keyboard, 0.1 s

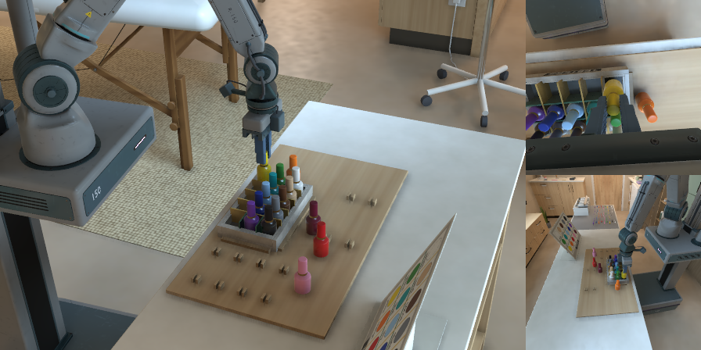R -23 927 1444, 0 100 0, 40 0 91, 16. Base. Camera 1043, -1 56 83, 100 3 0

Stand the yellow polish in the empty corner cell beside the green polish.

> f6 x16
